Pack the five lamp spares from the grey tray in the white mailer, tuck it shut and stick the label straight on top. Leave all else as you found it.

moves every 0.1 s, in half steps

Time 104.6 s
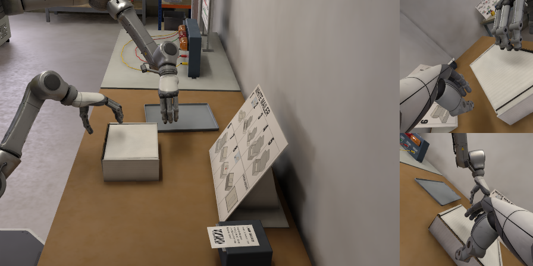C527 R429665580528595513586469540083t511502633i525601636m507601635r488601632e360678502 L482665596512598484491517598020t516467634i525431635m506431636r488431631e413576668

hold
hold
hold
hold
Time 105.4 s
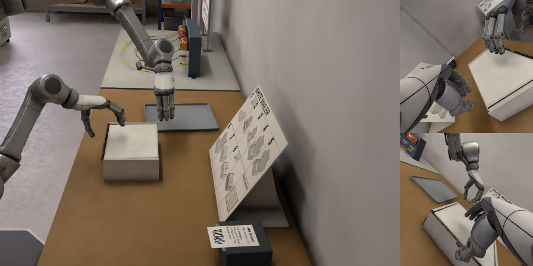C527 R432665575529595513586468539083t511502633i525601636m507601635r488601632e359677496 L478664599511598486488516598020t516467634i525431635m506431636r488431631e410571674

R540496403503506492500 L426476559513484510500
R542498401502508491500t500503500i500499500m500498500r500499500 L423476562513484510500
R543498402500508493500t501504500i500496500m500495500r500496500 L422476561513484510500
R543498402502506494500t500507501i499497500m500498500r500494500 L423476562513484510500
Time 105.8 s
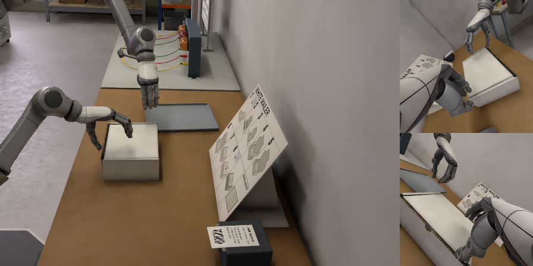C527 R441665554534593513586463535081t511503634i525600635m507600635r488601632e355674480 L462659613507600495475506597020t516467634i525431635m506431636r488431631e400556685

R543498402502506494500t500502500i500499500m500499500r500500499e483472430 L423476562513484510500
R544498401502508491500t501504500i500498500m500497500r500499500e481472436 L423476562514484511500
R542496401502508491500t501503500i500494500m500493500r500496500 L424474561514486511500
R542498401500508493500t501505500i500491500m500490500r500493500 L430476557513486510500e452460527
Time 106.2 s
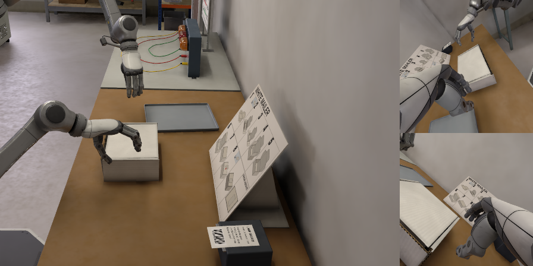C527 R453664531540591513586458529070t512509634i525595635m507595635r488596632e350667466 L443654628500600506462494592020t516467634i525431635m506431636r488431631e389542691

R543496402500508493500t501507500i500489500m500490500r500491500 L445484546510488507500e462484531
R544498405500508493500t502510500i500489500m500490500r500490500 L466492535507492508500e477494520
R544498401502508494500t502511500i500490500m500495500r500489500 L484494518e492496507
R543498400503508492500t502510500i500495500m500495500r500489500 Le501500498
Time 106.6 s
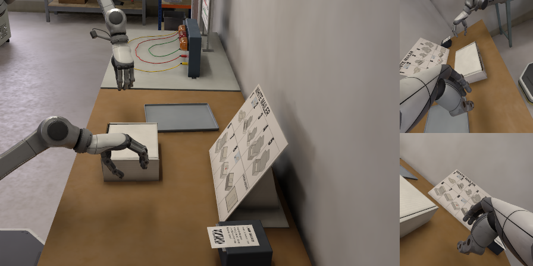C527 R463664510544589511586455525047t513519634i525582636m507583635r488584631e347661456 L435651635495599510457489589020t516467634i525431635m506431636r488431631e382540697

R542498401502508491500t501509500i500495500m500495500r500495500 L498498499502500501500
R542498404500508493500t500502500i500495500m500495500r500495500
R543494402500508493500t500502500i500495500m500495500r500496500
R543496402500508493500i500498500m500499500
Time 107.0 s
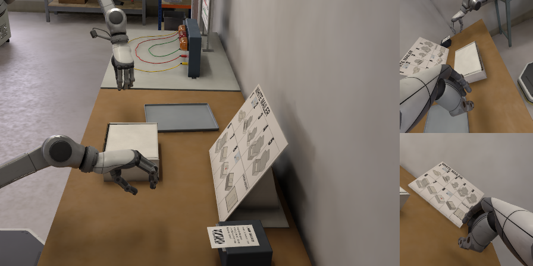C527 R472664491548587511585451520035t514525634i525576636m507578635r488577631e347654449 L435651635495599511457488589020t516467634i525431635m506431636r488431631e382539696

R542498404502506491500t500508499i500496499m500498499
R542498404502506491500t500499500i500499500m500498500
R545500406503508490500t500499500m500499500
R552506414504508485500t500504499i500497499m500498500
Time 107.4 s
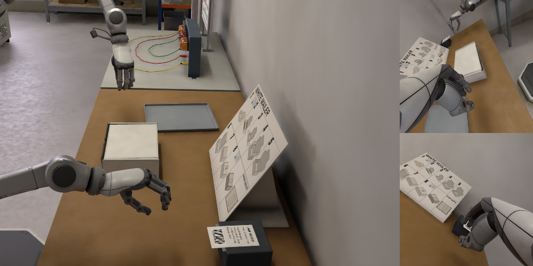C527 R483664467555583510582445514031t515527634i525574635m507575635r488574631e349648444 L435651635495599511457488589020t516467634i525431635m506431636r488431631e382539696

R560518433502506477500t500500501i500501500m500499500
R566530452504506468500t500501500i500499500
R564540475505504464500t500498501i500502501
R558542493505502464500t500499500
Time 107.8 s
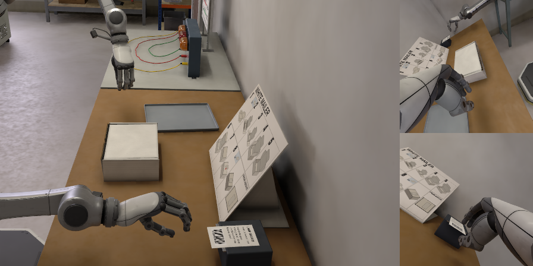C527 R498669455571570511569428509029t515528634i525573635m506574635r488574631e358651450 L435651635495599511457488589020t516467634i525431635m506431636r488431631e382539696

R546536505503502470500
R534526508501502476500
R517514508501500486500
hold
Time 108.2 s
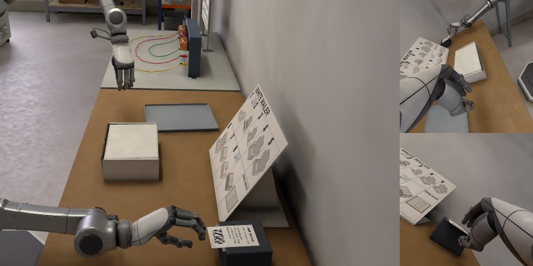C527 R506675456582556512555417508030t515528634i525574636m506574635r488574631e366654457 L435651635495599511457488589020t516467634i525431635m506431636r488431631e382539696

hold
R498496503
hold
hold
R498498503 L498500503
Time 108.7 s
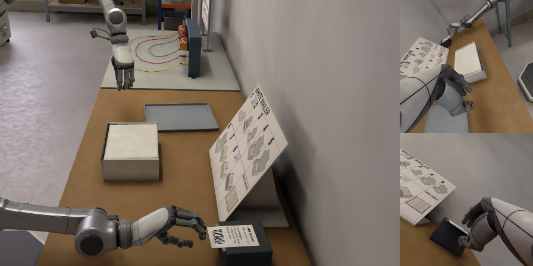C527 R506675456582556512555417508030t515528634i525574636m506574635r488574631e366654457 L435651635495599511457488589020t516467634i525431635m506431636r488431631e382539696

R499496504
hold
hold
hold
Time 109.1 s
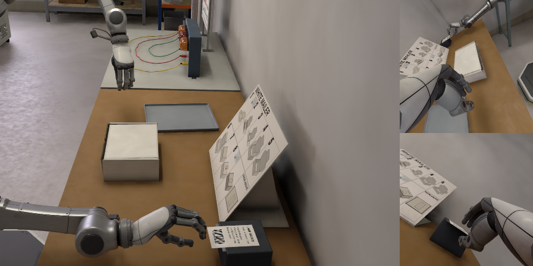C527 R506675456582556512555417508030t515528634i525574636m506574635r488574631e366654458 L435651635495599511457488589020t516467634i525431635m506431636r488431631e382540697

R510500503
R526502505
R540502507
R544502508
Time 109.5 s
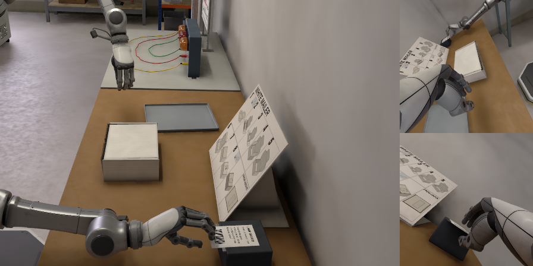C527 R513676457582556512555417508030t515528634i525574636m506574635r488574631e372652459 L435651635495599511457488589020t516467634i525431635m506431636r488431631e382540696

R538498506
R528496503t500501500i500497500m500499500r500498500
R513494502i500499500m500500501r500496500
R502492501t500505499i500497499m500499500r500494500
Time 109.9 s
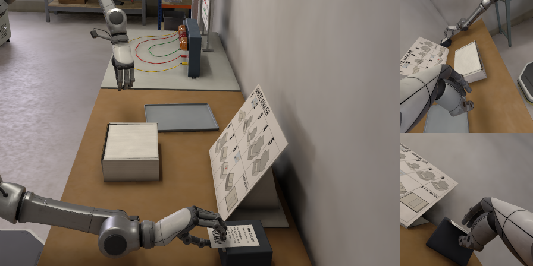C527 R519676458582556512555417508028t515528634i525572636m506574636r489571631e380648462 L435651635495599511457488589020t516467634i525431635m506431636r488431631e382539696

R496490499t500501500i500498500m500499500r500499500
R496492499t501503500i500495500m500495499r500497500
R496494499t501505501m500492500r500495500
R494494501t501503500i500495500m500495500
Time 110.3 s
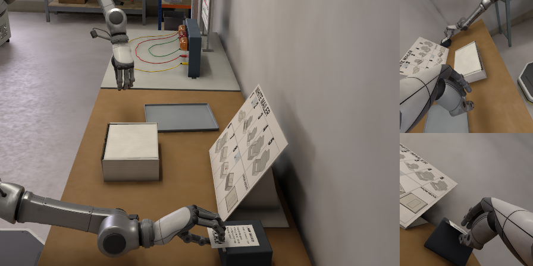C527 R518675457582556512555417508020t515532634i525568635m506569635r489568632e380648462 L435651635495599511457488589020t516467634i525431635m506431636r488431631e382539697

R494492501t501504500i500495500m500495500r500494500
R494494501t501504500i500495500m500495500r500494500
Ri500494500m500495500r500494500
Rt501504500i500494500m500495500r500494500
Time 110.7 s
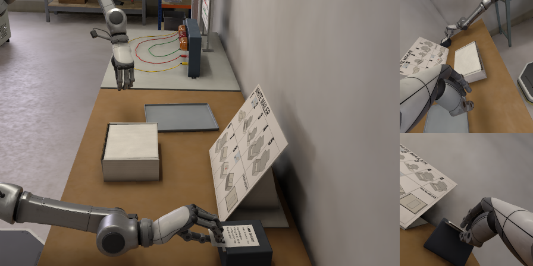C527 R518674457582556512555417508008t516537634i525561636m506562635r489559632e379648461 L435651635495599511457488589020t516467634i525431635m506431636r488431631e382540697

R497496500t501504500i500494500m500495500r500495500
Rt501504500i500495500m500495500
Rt501504500m500495500
Rt501505500i500498499
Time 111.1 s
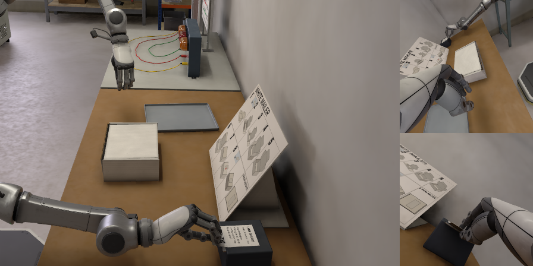C527 R518674457582556512555417508000t517540635i525557636m506557636r489555632e379648461 L435651635495599511457488589020t516467634i525431635m506431636r488431631e382539697

Rt500503499i499496498m500499499r500499500
Rt501507498i499494498m500498499r500496500 Lt501492500i501488502m500494502r500499500
Rt501512495i498491497m500497497 Lt506466493i503457498m501470505r500487503
Rt501514495m500496498r500497499 Lt511445481i503435486m500438498r498455501
